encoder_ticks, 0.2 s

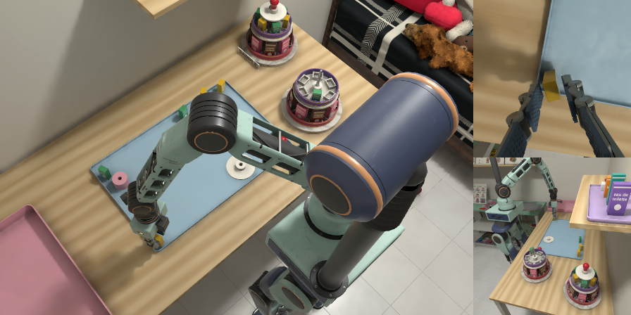R joints -42 50 6 105 -11 25 30, 353 349 60, 0 0 -100, 44 -90 0, 32. Torso joints 442. Base. Camera -136 499 1374, 36 -34 -87, -66 -75 2
1567,2616,2117,3246,1925,2335,2386,32,442,0,0,2048

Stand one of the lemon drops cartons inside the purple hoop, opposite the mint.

1567,2616,2117,3246,1926,2335,2386,17,442,0,0,2048
